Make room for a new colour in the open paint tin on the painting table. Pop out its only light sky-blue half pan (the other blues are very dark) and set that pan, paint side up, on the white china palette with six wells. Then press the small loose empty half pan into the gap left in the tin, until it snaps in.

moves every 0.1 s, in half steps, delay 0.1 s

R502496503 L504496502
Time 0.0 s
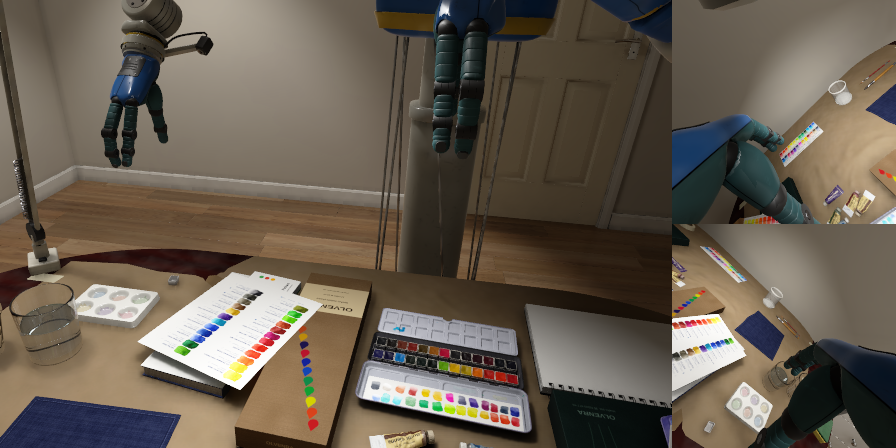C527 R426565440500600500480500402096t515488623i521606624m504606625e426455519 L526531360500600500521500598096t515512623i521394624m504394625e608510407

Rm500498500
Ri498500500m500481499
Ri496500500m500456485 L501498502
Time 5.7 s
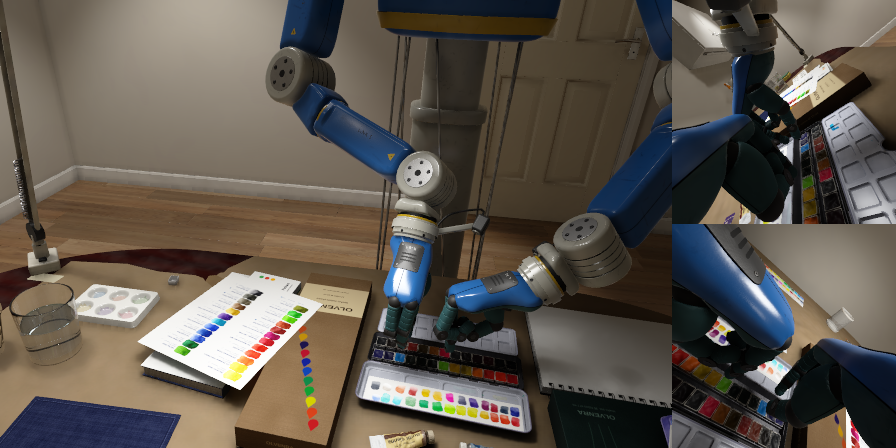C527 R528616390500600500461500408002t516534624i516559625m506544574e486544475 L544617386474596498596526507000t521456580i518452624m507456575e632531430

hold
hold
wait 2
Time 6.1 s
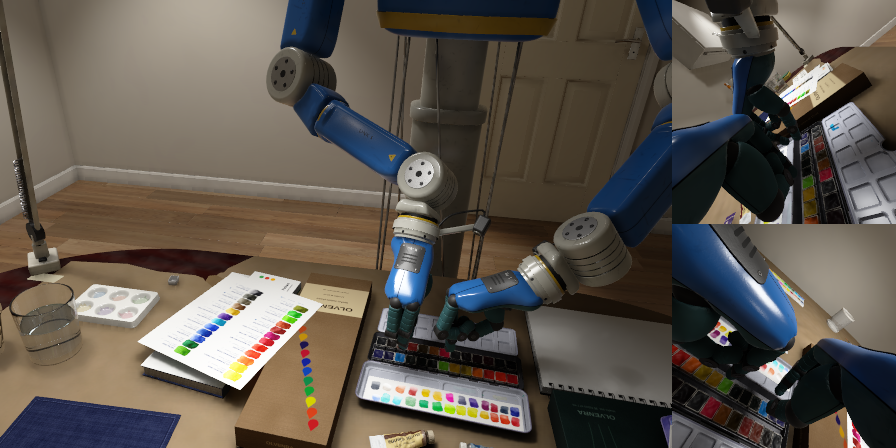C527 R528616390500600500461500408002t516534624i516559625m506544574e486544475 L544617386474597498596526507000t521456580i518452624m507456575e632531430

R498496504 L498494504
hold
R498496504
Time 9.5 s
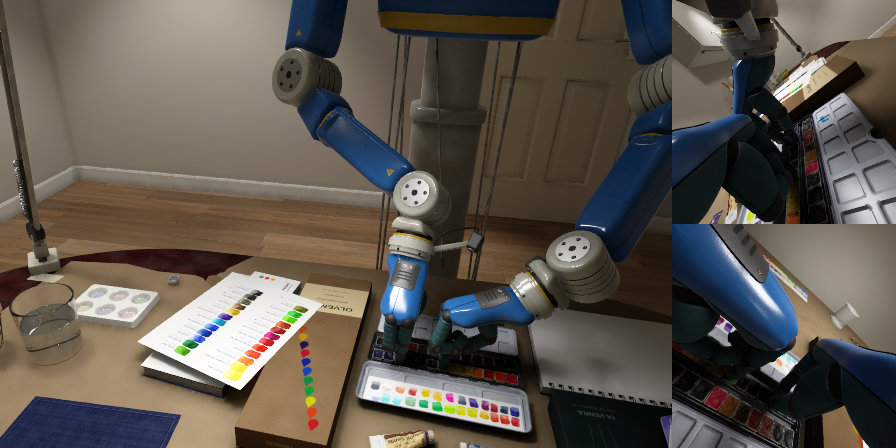C527 R527623390500600500461500408000t515540625i517553626m506544566e489544475 L543623387474596498596527507000t521456580i517452624m507456575e625535433

hold
R498500501m500500497
R498498501
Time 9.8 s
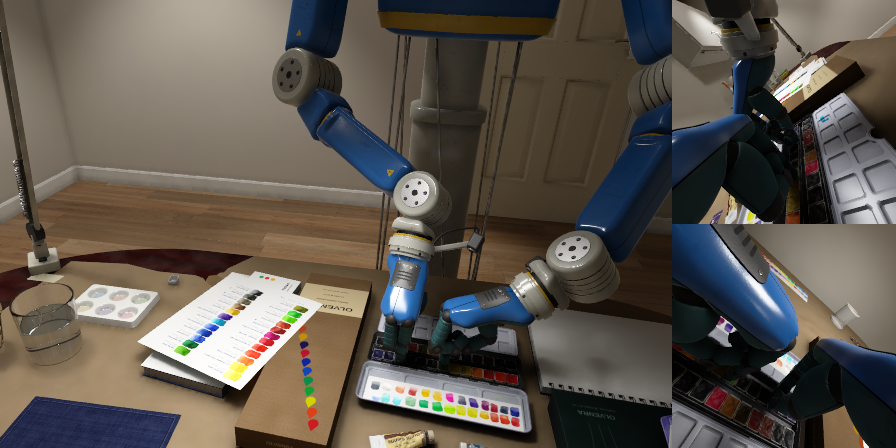C527 R527623390500600500461500408000t515539625i516553626m506544565e489544475 L543623387474596498596527507000t521456580i517452624m507456575e625535433

R498494501
R498490501m500501499
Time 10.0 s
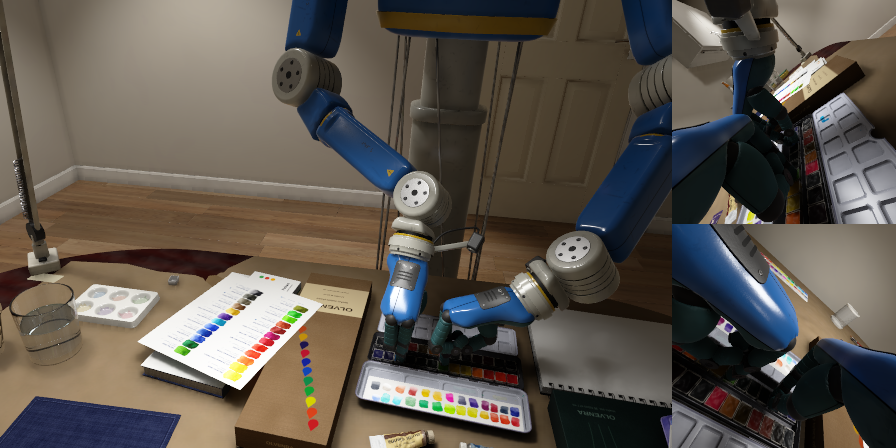C527 R527623390500600500461500408000t515539625i516553626m506544563e488545475 L543623387473596498596527507000t521456580i517452624m507456575e625535433

R498484501
R500484500
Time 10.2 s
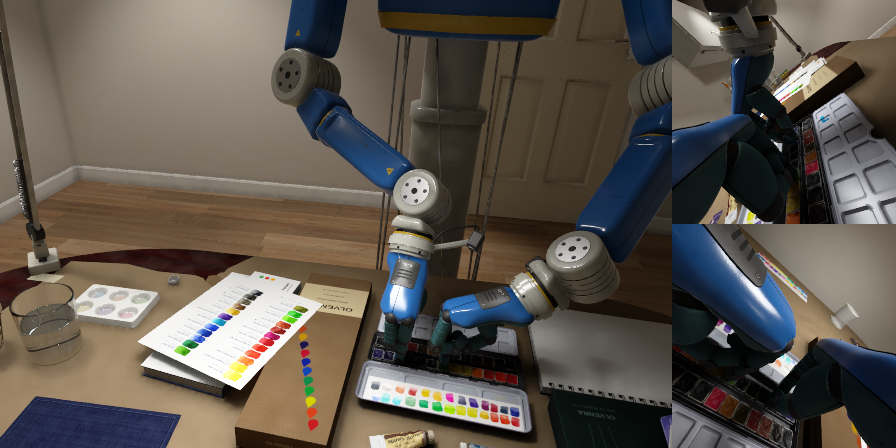C527 R527622390500600500461500408000t515539625i516553626m506544563e488545476 L543623387474596498596527507000t521456580i517452625m507456575e625535433

R500482500
R500478500
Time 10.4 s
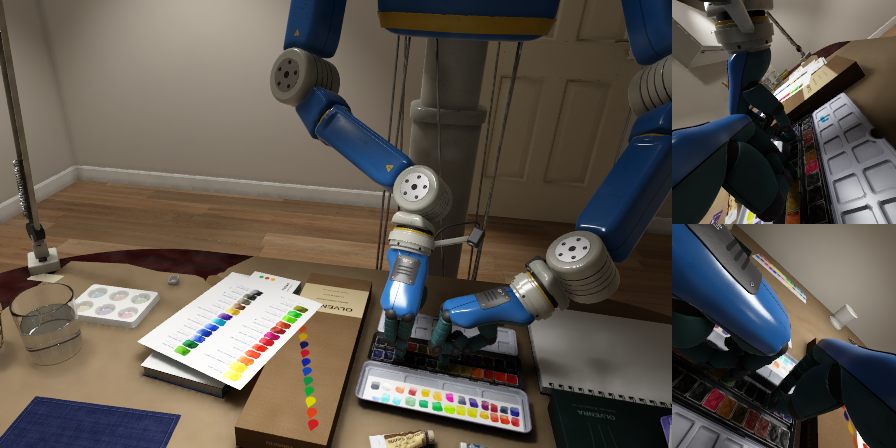C527 R527620390500600500461500408000t515539625i516553626m506545563e487545476 L543623387474596498596527507000t521456580i517452625m507456575e625535433

R498470501
R500468500e484496499
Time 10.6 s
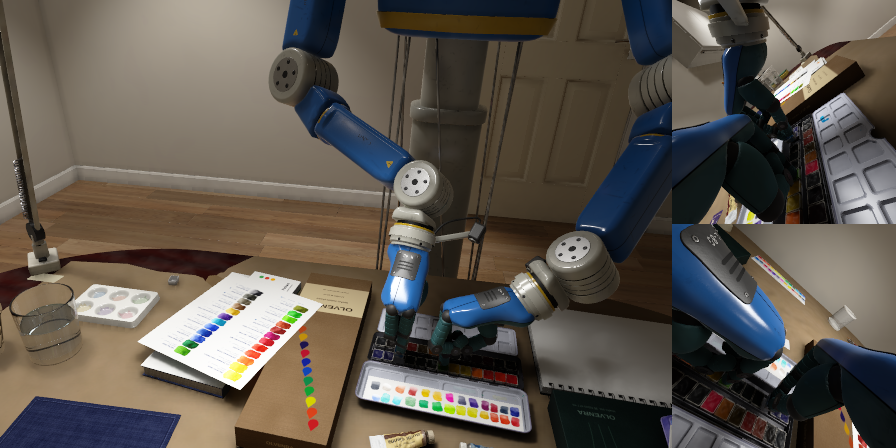C527 R527618390500600500461500408000t514539625i516553626m506545563e486544476 L543623387473596498596527507000t521456580i517452625m507456575e625535433

R500478500
hold
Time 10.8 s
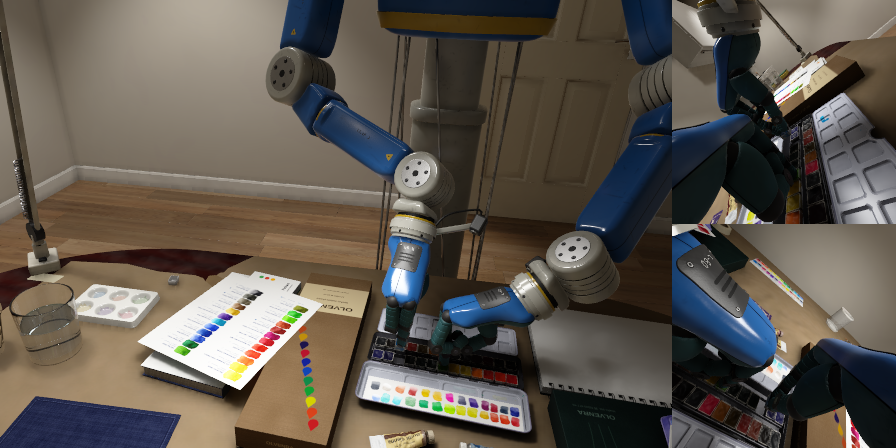C527 R527615390500600500461500408000t514539625i516553626m506545563e485544476 L543623387474596498596527507000t521456580i517452625m507456575e625535433

hold
R498498501
hold
R486492505 L503494501
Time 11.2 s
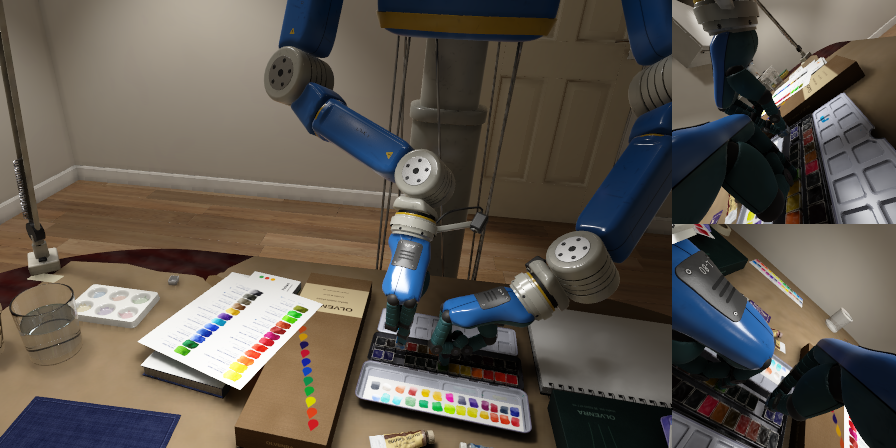C527 R527615390500600500461500408000t514539625i516553626m506545563e485544476 L543623387474596498596527507000t521456580i517452625m507456575e625535433

R465482510500504500500 L506474501
R438472516500506500500 L516452499i500499500
